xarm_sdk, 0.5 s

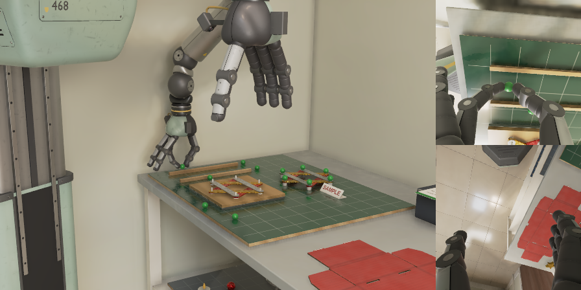R 513 -20 357, 0 0 -100, 0 100 0, 126, tips 0 -75 145, 23 74 147, 0 74 147, -23 74 147. L -73 517 51, -1 1 -100, 43 90 0, 10, tips 0 15 145, 23 -92 138, 0 -13 147, -23 -91 138. Base. Camera 948 -688 487, -58 78 -24, 81 59 0
right.set_servo_cartesian([512.7, -20.3, 357.5, -179.8, -0.1, 180.0])
right.set_gripper_position(850)
right.move_thumb(0.0, -75.3, 145.1)
right.move_index(23.0, 73.6, 146.7)
right.move_middle(0.0, 73.6, 146.7)
right.move_ring(-23.0, 73.6, 146.7)
left.set_servo_cartesian([-72.9, 516.9, 50.7, 179.9, -0.6, 154.7])
left.set_gripper_position(68)
left.move_thumb(0.0, 15.1, 144.8)
left.move_index(23.0, -92.0, 137.7)
left.move_middle(0.0, -12.7, 146.9)
left.move_ring(-23.0, -90.8, 138.1)
base.move(0.0, 0.0, 0.0)

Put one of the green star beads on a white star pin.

right.set_servo_cartesian([513.5, -20.8, 357.1, -179.9, -0.1, 180.0])
left.set_servo_cartesian([18.1, 486.9, 74.3, 179.8, -0.5, 154.7])
left.set_gripper_position(0)
left.move_thumb(0.0, 10.6, 143.4)
left.move_index(23.0, -91.9, 137.8)
left.move_middle(0.0, -5.6, 144.4)
left.move_ring(-23.0, -90.6, 138.3)
base.move(0.0, -0.1, 0.0)
